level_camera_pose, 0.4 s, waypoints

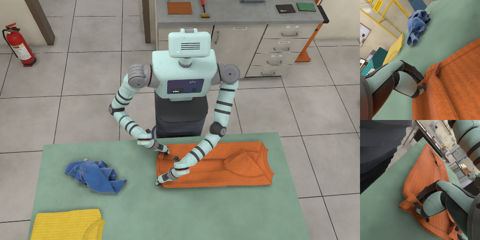R -15 1457 594, 0 100 0, 99 0 -17, 4, tips 14 36 100, 17 50 102, 4 54 103. L -9 1456 418, 0 100 -1, 94 1 35, 7, tips 14 -34 100, 17 -52 103, 3 -55 103. Base. Camera 2289, 5 87 49, 100 -6 0
R496864398500600500599500483004t500500500i500500500m500500500 L498864354500600499594501535007t500500500i500500500m500500500 B500500500

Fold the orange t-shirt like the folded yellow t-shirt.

R497865398501600500599500483000t502514495i500488497m500492499 L498865354500600500594500535000t502484494i500514496m500508499
